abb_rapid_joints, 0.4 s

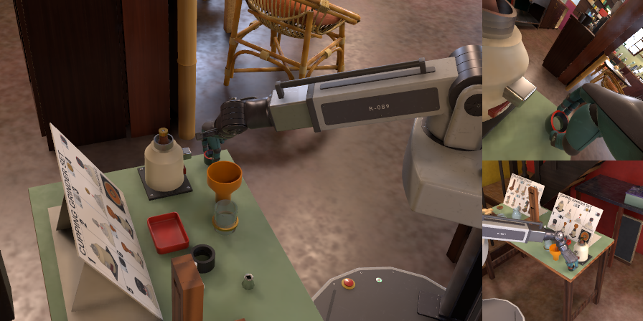R joints -8 70 74 -39 -55 77, 648 -6 38, 0 0 -100, 63 -77 0, 36, tips 15 20 122, 24 71 123, 6 72 123, -8 29 64, -17 31 57. Torso joints 708. Camera 229 1256 1132, 19 -74 -64, -95 -30 6
MoveAbsJ [-7.7,69.9,74.1,-38.6,-55.1,77.0], vmax, fine, tool0;
g_MoveTo 36.4;
Set_thumb [14.7,20.0,121.9];
Set_index [23.5,70.9,122.8];
Set_middle [6.4,72.0,122.7];
Set_ring [-8.1,28.9,64.3];
Set_little [-16.8,31.0,56.6];
Set_torso [707.9];

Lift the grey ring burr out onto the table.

MoveAbsJ [-7.7,69.0,78.4,-39.1,-54.4,77.6], vmax, fine, tool0;
g_MoveTo 21.5;
Set_thumb [17.3,45.4,114.4];
Set_index [21.9,57.9,120.4];
Set_middle [5.5,59.8,119.1];
Set_ring [-8.6,29.3,62.4];
Set_little [-16.1,31.0,57.6];
